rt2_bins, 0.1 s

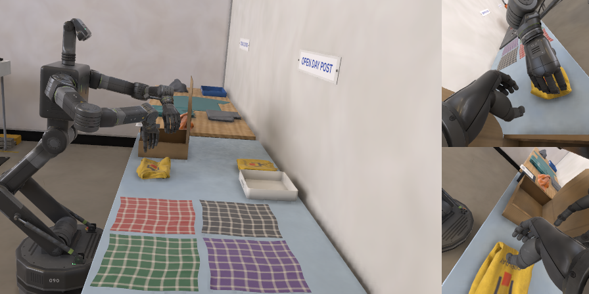R 415 -177 93, 0 -1 -100, 7 100 -1, 41, tips 15 19 124, 21 75 125, 4 75 125, -13 76 122, -27 77 110. L 512 -108 170, 6 -21 -98, -28 94 -22, 41, tips 15 -19 124, 21 -75 125, 4 -75 125, -13 -76 122, -28 -78 110. Base. Camera 531 -2074 674, 12 95 -28, 99 -10 10

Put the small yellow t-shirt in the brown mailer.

0 128 129 126 123 128 128 145 128 128 128 128 128 128 128 128 128 128 128 128 128 128 128 130 118 120 127 130 119 145 128 128 128 128 128 128 128 128 128 128 128 128 128 128 128 128 128 128
